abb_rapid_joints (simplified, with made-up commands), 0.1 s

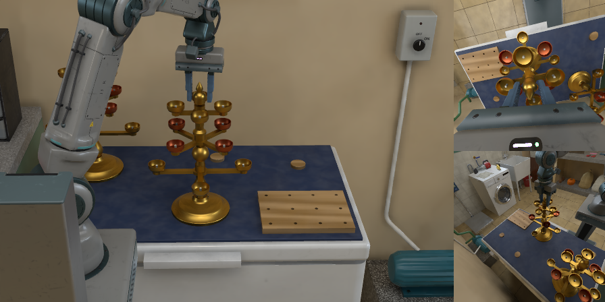R joints 65 17 35 98 -10 69 -20, 437 -273 342, 0 1 -100, 12 99 1, 38. Torso joints 606. Base. Camera -1047 -278 1019, 87 -4 -49, -4 -100 1
MoveAbsJ [64.7,16.7,35.1,98.5,-9.6,68.5,-20.1], v10, fine, tool0;
g_MoveTo 37.9;
Set_torso [605.8];
Set_base [0.0,0.0,0.0];

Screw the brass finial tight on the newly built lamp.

MoveAbsJ [70.0,17.8,42.1,98.7,-12.5,68.6,-44.6], v300, fine, tool0;
Set_base [0.1,-0.1,0.0];
